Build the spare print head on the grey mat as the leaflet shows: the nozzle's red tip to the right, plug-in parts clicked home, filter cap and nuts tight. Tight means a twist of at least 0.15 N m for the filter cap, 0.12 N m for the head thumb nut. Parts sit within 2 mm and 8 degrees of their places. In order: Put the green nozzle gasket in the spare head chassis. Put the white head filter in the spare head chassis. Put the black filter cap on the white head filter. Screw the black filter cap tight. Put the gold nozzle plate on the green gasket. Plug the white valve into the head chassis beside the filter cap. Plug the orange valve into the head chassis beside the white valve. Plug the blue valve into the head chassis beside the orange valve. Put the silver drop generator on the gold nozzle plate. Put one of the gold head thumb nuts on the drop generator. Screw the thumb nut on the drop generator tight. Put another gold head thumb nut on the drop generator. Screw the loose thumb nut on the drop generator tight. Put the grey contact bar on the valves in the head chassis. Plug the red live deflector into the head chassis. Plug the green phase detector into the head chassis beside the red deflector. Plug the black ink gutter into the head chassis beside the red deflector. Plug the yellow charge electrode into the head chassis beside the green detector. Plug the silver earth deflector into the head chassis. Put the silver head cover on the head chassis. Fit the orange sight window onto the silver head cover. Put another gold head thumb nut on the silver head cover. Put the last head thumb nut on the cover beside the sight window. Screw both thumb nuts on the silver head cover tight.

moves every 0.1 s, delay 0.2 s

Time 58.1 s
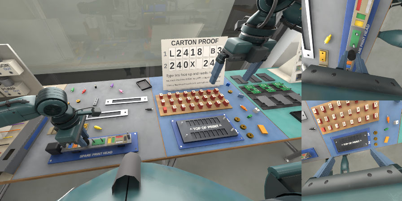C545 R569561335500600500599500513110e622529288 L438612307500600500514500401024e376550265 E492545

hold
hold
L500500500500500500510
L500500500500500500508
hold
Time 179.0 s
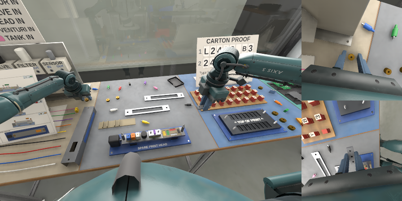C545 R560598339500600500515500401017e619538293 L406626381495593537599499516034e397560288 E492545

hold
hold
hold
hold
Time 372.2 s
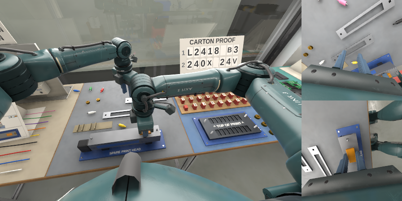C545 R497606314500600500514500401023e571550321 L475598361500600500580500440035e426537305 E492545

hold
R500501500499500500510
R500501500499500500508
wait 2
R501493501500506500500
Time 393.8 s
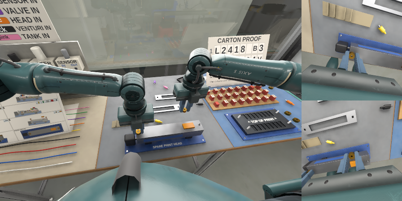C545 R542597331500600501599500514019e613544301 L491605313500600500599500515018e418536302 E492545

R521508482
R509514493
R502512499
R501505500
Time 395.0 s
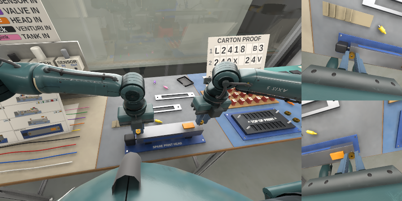C545 R553601322500600500599500514019e621545291 L490605313500600500599500515018e418536302 E492545

hold
R500500501
hold
R499500501
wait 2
R501501500
R501503500
R500504500
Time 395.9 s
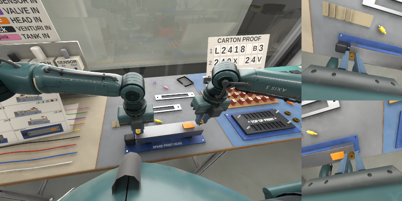C545 R553602322500600500599500514019e621545291 L490605313500600500599500515018e418536302 E492545

R500504501
R500505501
R500505500
R500507500
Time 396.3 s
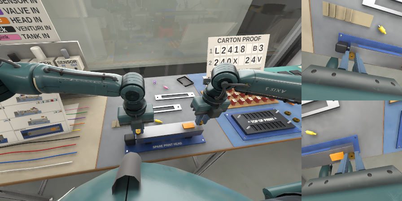C545 R553603322500600500599500514019e621545291 L490605313500600500599500515018e418536302 E492545

R500509500
R500510499
hold
hold
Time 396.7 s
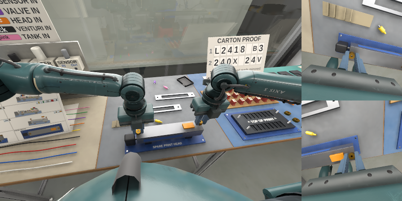C545 R553605322500600500599500514019e621546291 L490605313500600500599500515018e418536302 E492545

R500500501 L500500501
hold
hold
hold
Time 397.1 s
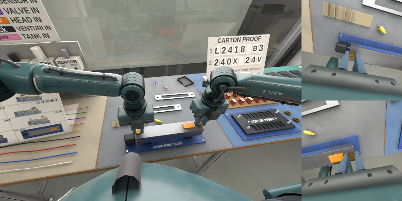C545 R553605322500600500599500514019e621546291 L490605313500600500599500515018e418536302 E492545

R500500500 L500500500
hold
hold
hold
R500500500500500500510 L500500500500500500510
R500500500500500500508 L500500500500500500509
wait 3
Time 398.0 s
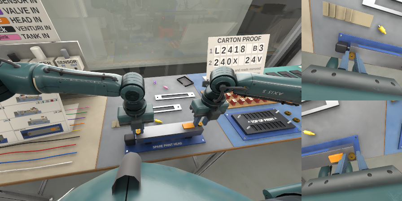C545 R553605322500600500599500514027e621546291 L490605313500600500599500515018e417536302 E492545

hold
hold
R500497501 L500497500
R500492501500500500492 L500492500500500500492
R500492501 L500492499
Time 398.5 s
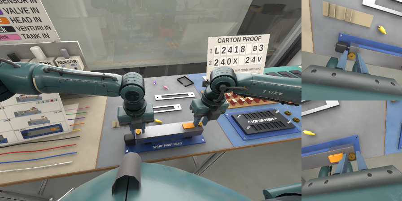C545 R553605322500600500599500514027e621546291 L490605313500600500599500515027e417536302 E492545

R500497500500500500492 L500497499500500500492
R500500501500500500492
hold
R500503500 L500503500
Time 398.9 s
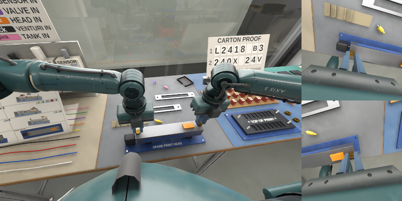C545 R553603322500600500599500514011e621545291 L490602313500600500599500515011e417535302 E492545

R500507499 L500507500
R500508499500515499500 L500507500500514500500
R500508499499537500500 L500506501499536500500
R500508499499550500500 L500506501499550500500
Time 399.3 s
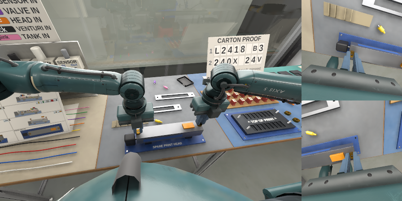C545 R553603323500600501599500511011e621546291 L490603313500600500599500512011e417536302 E492545

R500508499499554500500 L500506501499554500500e500501500
R499508499499554500500e500502500 L500506501499554500500e501500500
R499508500499554500500 L500506500499554501500e502501501
R498508500499554500500 L500506501499554500500
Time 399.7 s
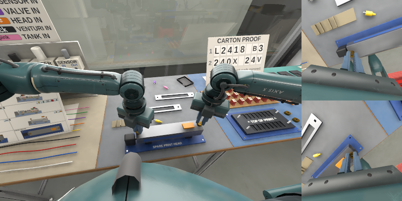C545 R553603323501600500580500440011e621546291 L490603313501600500581499442011e417535302 E492545

R498508500500555501500 L500506501499555500500
R498508501500555501500 L500506501499554500500
R498508501500555500500 L500506501499554500500e502501501
R498508502500554500500 L500506501499555500500
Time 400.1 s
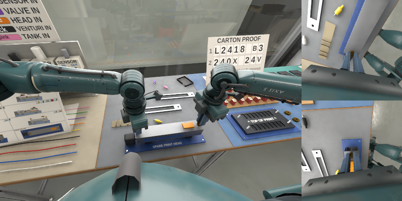C545 R553603322500600500500500400010e621547291 L490603313500600500503500400011e417537303 E492545

R498508501499554500500 L500506501499555500500
R498508502500555500500 L500506501499554499500
R498508502500554500500 L500506501499554499500
R498508502500555501500e500502500 L500506501499555500500e499500500
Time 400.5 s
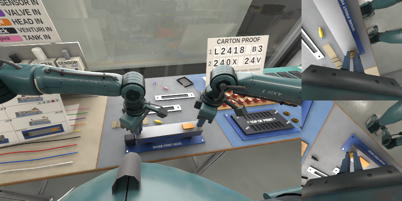C545 R553604322501600500427500432011e621549291 L490604313500600500429500430010e417538303 E492545

R498508503501555501500e500501500 L500506501499554500500e501499500
R498508503501554500500e499503501 L500506501499554500500e499502500
R499508503500555500500e499503501 L500506501499554500500e499503501
R499508504500554500500e499503501 L500506501499554500500e501503501
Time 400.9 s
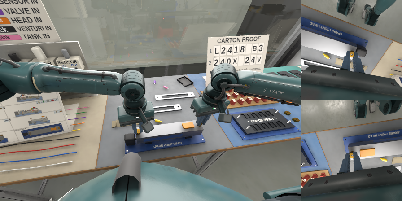C545 R553603322500600500400500498011e621548291 L490603313500600500400500495010e417536303 E492545

R499508504500555500500e499503501 L500506501499555500500e501503501
R500508504500555500500 L500506501499554499500e500504500
R500508504500555500500 L500506501499554499500e500504500
R500508504500554499500 L500503501499540500500e500500500
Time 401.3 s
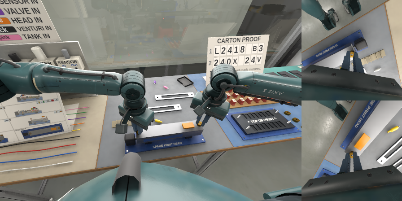C545 R553603322500600500431500572010e621548291 L490603313500600500429500570011e417537303 E492545

R501508503500555499500 L500498501499518500500
R501505503500540500500 L500497501499489500500
R501501503500518500500 L500498501500461500500
R501499503500490500500 L500500501500446501500
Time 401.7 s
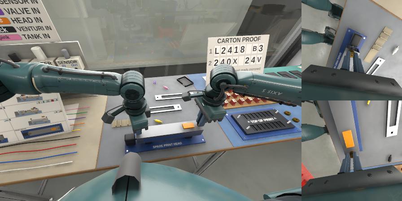C545 R553603322500600499508501600010e621549291 L490602313500600500459500591011e417536302 E492545

R500499501500462500500 L500500501500443501500e501496500
R500499500501447500500e499497501 L500500500501443501500
R500500500501442500500 L500500500501441501500
R500501500500442501500 L500500500501442500500
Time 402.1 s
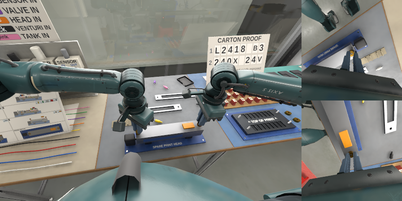C545 R553602322500600499474501596011e621548291 L490602313500600499408500539011e417534302 E492545

R500501500499442500500 L500501500500442500500
R500500500500442500500 L500501500500442500500
R500500500500441501500 L500501500501441501500e500496500
R500501500500442501500 L500501499501442501500
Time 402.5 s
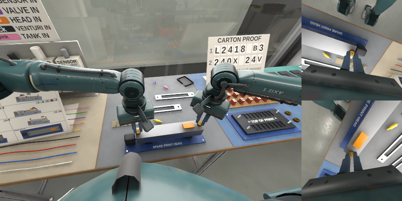C545 R553603322500600500404501529011e621548291 L490602313500600499418500443011e417536302 E492545

R500501500500442500500e500495501 L501500500500442501500
R500501500500442500500 L500500500500443500500
R500500500500442501500 L500501500501442500500
R500500500500442501500 L500501500501442501500e500497500
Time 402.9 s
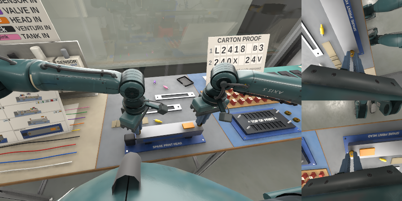C545 R553603322500600500411500454011e621547291 L490602313500600499481499402011e417535302 E492545

R500500500500442500500 L500500500500442501500
R500500500500442500500 L500500500500442500500e501498500
R500501500500443501500 L500501500501443500500
R500501500500443501500 L500501500501443501500e501496500
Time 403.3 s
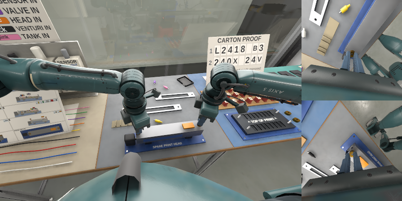C545 R553603322500600500481500402011e621547291 L490602313500600499565500424011e418534302 E492545

R500500500500442500500 L500500500500442500500
R500500500500442500500e501497500 L500499500500442500500
R500500500500442500500 L499500500501442500500
R500501500500442500500 L500501500501442501500
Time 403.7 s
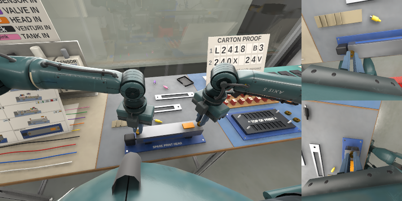C545 R553603322500600500572500431011e621547291 L490602313500600499599500513011e418533302 E492545

R500501500500442500500 L500501500500442501500e501496500
R500500500500442501500 L500500500500442500500
R500500500500442501500 L500500500501442500500
R500500500500442500500e501496500 L500500500501458500500
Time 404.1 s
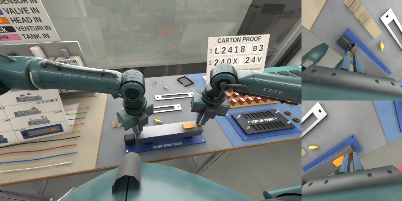C545 R553603322500600500600500502011e621547291 L490603313500600499561501579011e418531302 E492545

R500500500500442500500 L500500500500481500500
R500500500500458500500
R500501500500481500500
hold
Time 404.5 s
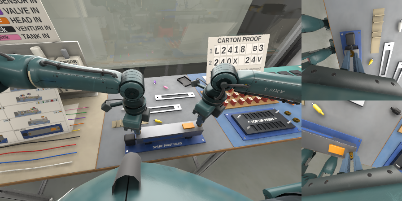C545 R553603322500600500564500577011e621546291 L490603313500600499515501599011e418531302 E492545

hold
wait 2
R500500499
hold
hold
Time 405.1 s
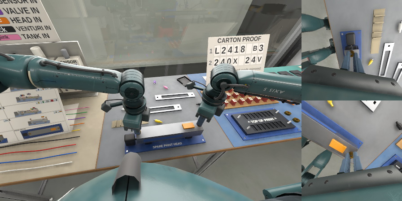C545 R553603322500600500557500582011e621546291 L490603313500600499516501599011e418531302 E492545

R501501500 L500501500
R501504500 L500504500
R500507500500504500500 L500507500500504500500
R500508500499525499500 L501506500500525500500e503501501
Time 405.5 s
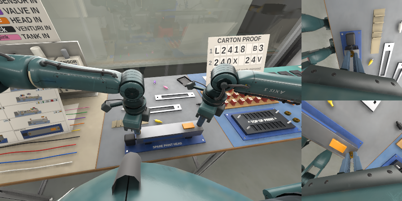C545 R553603322500600500558500581011e621546291 L490603313500600500516500599011e418532302 E492545

R500508500499547500500 L501506500499547500500e503502501
R500508500500556500500 L500506500499556500500e502505501
R500508500500558500500 L500506500499558500500e499504500
R500508500499558500500 L500506500499559500500
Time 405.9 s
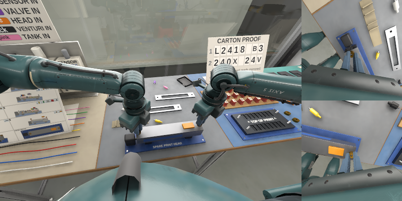C545 R553604322500600500593500536011e621547291 L490604314500600500568500573011e418532302 E492545

R499508500499559500500e499502501 L500506500498559500500
R499508500500558500500e500500500 L499506500498558500500
R499508501500559500500e500502500 L499506500499559500500
R499508501499559500500 L499506500499559500500
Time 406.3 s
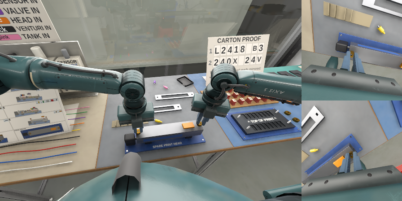C545 R553603322500600500587500450010e621547291 L491603314500600500600500493011e418533302 E492545

R499508501499558500500 L499506500499559500500
R499508502500558500500 L499506500499559500500e499502500
R499508502500559500500 L499506501499559500500
R499508502500559500500 L498506501499559501500
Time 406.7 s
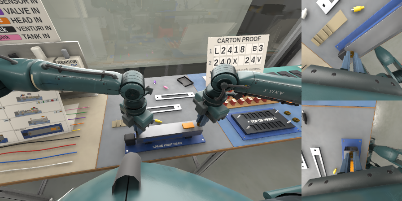C545 R553603322500600500516500401010e621547291 L491603313501600500558500418011e418533303 E492545

R499508502499559500500e499501501 L498506501499558500500
R499508502499559500500 L499506501499558500500
R500508503500559500500 L499506502499559500500
R500508503500558500500 L499506502499558501500e502502501
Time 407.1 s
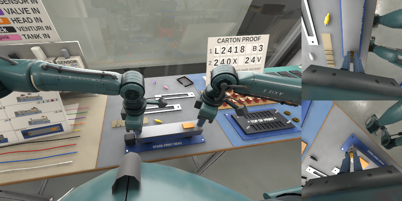C545 R553604322500600500433500426011e621548291 L491604313501600500472500404010e418535303 E492545

R500508503500559500500 L499506502499559500500e500499500
R501508503500559500500 L499506502499559500500
R501508503499559500500 L500506502499558500500
R501508502499558500500e500501500 L500506502499558500500
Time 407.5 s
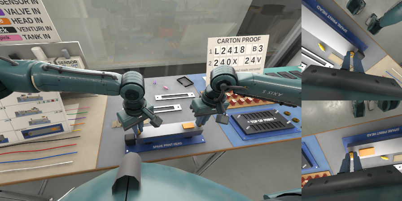C545 R553603322500600500400500505011e621549291 L491603313501600500408500461011e418535303 E492545

R501508502500559500500 L500506502500559500500
R502508502500559500500 L500506502500559500500e500501500
R502508501499559500500 L500506502499559500500e503502501
R502508501499558500500 L501506501499558500500e502503501
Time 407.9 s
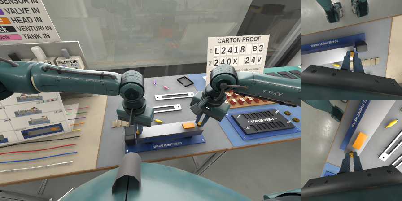C545 R553603322500600500451500587011e621549291 L490603313500600500418500557011e417535302 E492545

R501507501499554499500 L501505501499554500500e502503501
R501504500499534499500 L501501501500534500500e500500500
R501500500500508500500 L501497501500509500500
R501499500500478500500 L500497500500478500500
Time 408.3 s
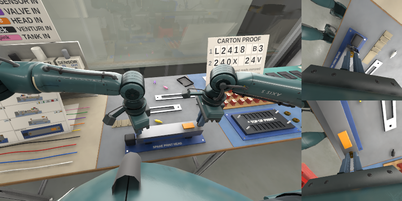C545 R553603322500600500511500599011e621550291 L490603313500600500466500594011e418535302 E492545

R500499500500454500500 L500498500500453500500
R500500500500444501500 L500500500500444501500e500496500
R500501500500441501500 L500500500501442501500
R500500500500441500500e500496501 L500500500501441501500
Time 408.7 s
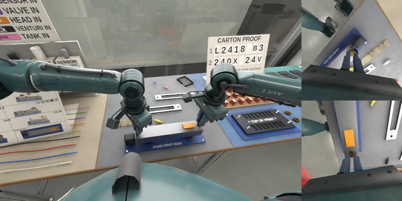C545 R553603322500600499455500589011e621550290 L490602313500600499420501561011e418534302 E492545

R500500501500442500500 L500501500501442500500
R500501501500443501500 L500501500501442500500
R500501500500442501500 L500501500500442501500e500498500
R500500500501442500500 L500501500500443501500
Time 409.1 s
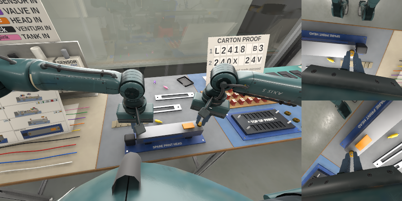C545 R553603322500600499402500521011e621549290 L490603313500600500403500475011e417534302 E492545

R500500500501442500500 L500500500501442500500
R500501500500442500500e500496500 L500500500501442500500e500495499
R500501500500443500500 L500501500500443500500
R500500500500442501500 L500500500500442501500
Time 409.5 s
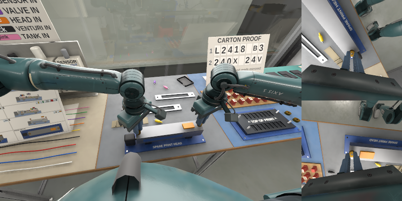C545 R553603322501600500430500429011e621548291 L490602313500600500468500405011e418532302 E492545

R500500500499442501500 L500500500500442501500
R500500500500442500500 L500501500501442501500e501496500
R500501500500442500500 L500501500501442500500
R500501500500442500500 L500500500500442500500e501497500
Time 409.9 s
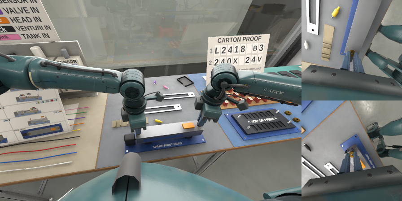C545 R553603322500600500512500401011e621548291 L490603313500600500554500416011e418531302 E492545

R500500500500442500500 L500500500500442500500
R500500500500442500500 L500501500501442501500e501495500
R500501500500442500500 L500501500501442501500
R500501500500442501500 L500500500501442500500
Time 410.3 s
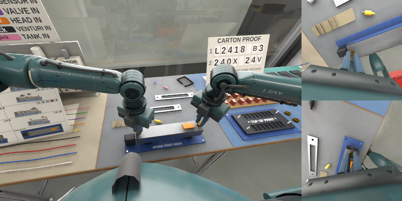C545 R553604322500600500578500438011e621548291 L490603313500600500598500478011e419530302 E492545

R500500500500442501500e501496500 L500500500500442500500e501496500
R500500500500443500500 L500500500500442500500
R500500500500442500500 L500500500501442500500
R500501500500441500500 L500500500501442501500e502495500
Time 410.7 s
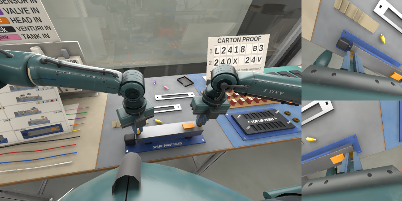C545 R553603322500600500595500532011e621547291 L490603313500600499571500570011e419529302 E492545

R500500500500446500500 L500500500500446501500
R501500500500467500500 L500500500500466500500
R500501500500489500500
hold
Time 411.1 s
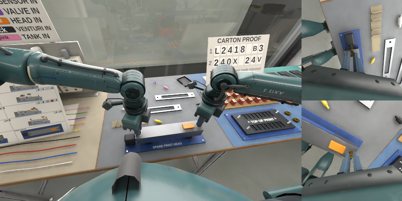C545 R553604322500600500558500582011e621547291 L490603313500600499516501599011e419528302 E492545

R500500500500500500500
hold
R500501500 L500501500
R500504500 L500504500
R500507500500504500500 L500507500500504500500
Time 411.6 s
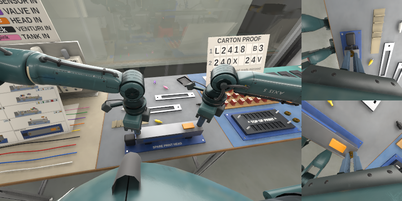C545 R553604322500600500557500582011e621547291 L490603313500600499516501599011e419528302 E492545

R500508500499525500500 L500506500500524500500e502503501
R500508500499547500500 L500506500499547500500e502504501
R500508500500557500500 L500506500499557500500e501506501
R499508500500558500500 L500506500499558500500e501507501
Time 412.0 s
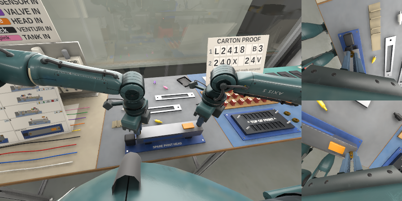C545 R553604322500600500583500556011e621547291 L490604314500600500550500587011e419528302 E492545

R499508500499559500500 L500506500499559500500e501507501
R499508501499559500500 L500506500498559500500e501507501
R499508501500558500500 L499506500498559500500e501506501
R499508501500559500500 L499506500499559500500e498504500
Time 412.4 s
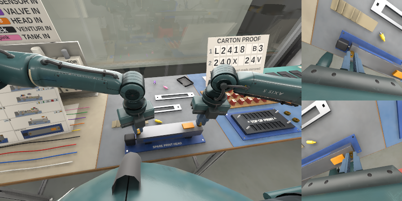C545 R553604322500600500596500471010e621548291 L491604314500600500599500516011e419530302 E492545

R499508501499559500500e499501501 L499506500499559500500e498504500
R499508502499559500500 L499506500499559500500
R499508502500559500500 L499506500499559500500
R499508502500559500500 L499506501499559501500
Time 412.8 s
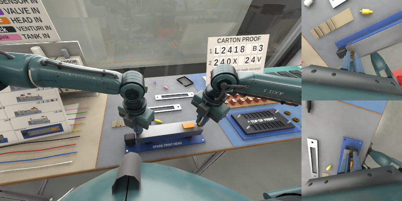C545 R553603322500600500538500407010e621548291 L491603313501600500574500433011e418531302 E492545

R500508502500559500500 L499506501499559501500e502503501
R500508502500559500500 L499506501499559500500e499502500
R500508502499559500500 L499506501499558500500e498505500
R500508502499559500500 L499506502499559500500e499505500
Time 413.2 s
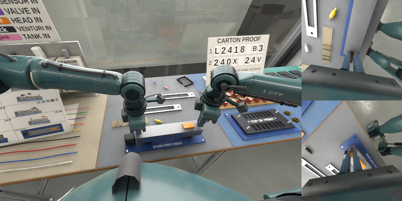C545 R553604322500600501452501413010e621549291 L491604313501600500495500400011e418532303 E492545

R500508502500559500500e500501500 L499506502499559501500e500504501
R501508502500559500500 L499506502499558501500e501504501
R501508502499559500500 L499506502499559500500e499504500
R501508502499558500500 L500506502499558500500e499503500
